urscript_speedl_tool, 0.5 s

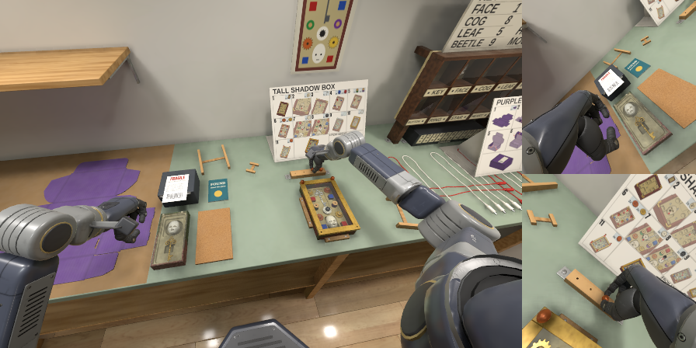R 210 582 567, 0 100 0, -27 0 96, 1, tips 15 36 124, 16 59 126, 6 44 69, -10 40 61, -21 40 55. L -309 474 248, 0 100 0, 2 0 -100, 9, tips 18 -30 107, 18 -64 108, 7 -44 74, -10 -40 66, -22 -39 59. Base. Camera 617, 0 74 68, 100 0 0

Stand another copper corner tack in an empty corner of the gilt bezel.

speedl(in_tool([0.009, -0.024, -0.117, 0.00, 0.00, -0.05]), a=5) # right
rq_move(254) # right
set_thumb([0.000, 0.000, 0.000]) # right
set_index([0.000, 0.000, 0.000]) # right
set_middle([0.000, 0.000, -0.008]) # right
set_ring([0.000, 0.001, -0.007]) # right
set_little([-0.001, 0.000, -0.004]) # right
speedl(in_tool([0.000, 0.000, 0.000, 0.00, 0.00, 0.00]), a=5) # left
rq_move(231) # left
set_thumb([0.000, 0.000, 0.000]) # left
set_index([0.000, 0.000, 0.000]) # left
set_middle([0.000, 0.000, 0.000]) # left
set_ring([0.000, 0.000, 0.000]) # left
set_little([0.000, 0.000, 0.000]) # left
set_base([0.000, 0.000, 0.000])
